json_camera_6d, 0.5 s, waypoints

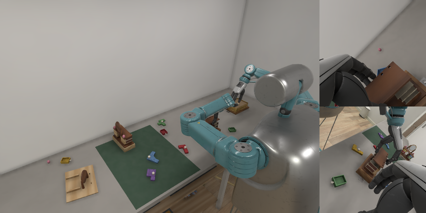R 510 -29 1387, 0 86 51, -82 29 -49, 49, tips 15 15 124, 21 79 126, 4 79 125. L 310 85 1287, 0 84 54, 53 46 -72, 52, tips 15 -18 124, 21 -89 128, 4 -81 126. Base. Camera 844, 1 -86 -51
{"right": {"position": [0.510, -0.029, 1.387], "rotation": [0.570, 0.419, -0.707, -0.822, 0.287, -0.492], "gripper": 0.049, "thumb": [0.015, 0.015, 0.124], "index": [0.021, 0.079, 0.126], "middle": [0.004, 0.079, 0.125]}, "left": {"position": [0.310, 0.085, 1.287], "rotation": [0.848, -0.281, 0.449, 0.530, 0.456, -0.715], "gripper": 0.052, "thumb": [0.015, -0.018, 0.124], "index": [0.021, -0.089, 0.128], "middle": [0.004, -0.081, 0.126]}, "base": [0.000, 0.000, 0.000]}

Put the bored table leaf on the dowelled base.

{"right": {"position": [0.511, -0.029, 1.387], "rotation": [0.570, 0.419, -0.707, -0.822, 0.287, -0.492], "gripper": 0.049, "thumb": [0.015, 0.015, 0.124], "index": [0.021, 0.079, 0.126], "middle": [0.004, 0.079, 0.125]}, "left": {"position": [0.310, 0.091, 1.290], "rotation": [0.848, -0.281, 0.449, 0.530, 0.456, -0.715], "gripper": 0.037, "thumb": [0.014, -0.029, 0.123], "index": [0.021, -0.089, 0.128], "middle": [0.005, -0.069, 0.123]}, "base": [0.000, 0.000, 0.000]}
